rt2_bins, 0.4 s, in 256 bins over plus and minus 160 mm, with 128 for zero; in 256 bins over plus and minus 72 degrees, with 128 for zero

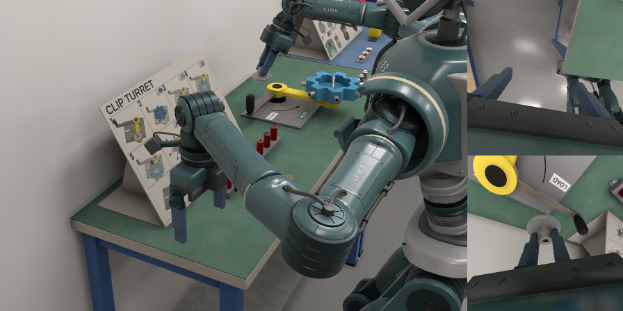R 605 -341 144, 28 32 -91, -76 65 -1, 23. L 301 418 181, 1 0 -100, 0 -100 0, 110. Base. Camera -195 1113 798, 46 -74 -50, -85 -53 1

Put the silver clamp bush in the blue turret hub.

0 60 79 152 128 128 129 255 128 128 128 128 128 128 0 128 128 128
